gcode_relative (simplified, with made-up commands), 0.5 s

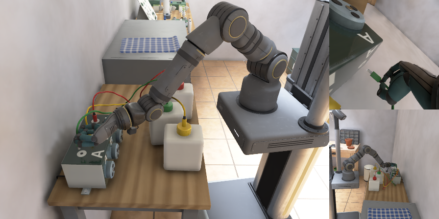R 677 188 167, 97 -24 -10, 25 97 2, 0, tips 14 31 90, 16 46 91, 5 38 53. Base. Camera 522 714 591, -13 -81 -57, -99 15 1

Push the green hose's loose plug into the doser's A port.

G91 G1 X-0.1 Y0.9 Z-7.4 A-1.4 B3.7 C0.0 S0.4
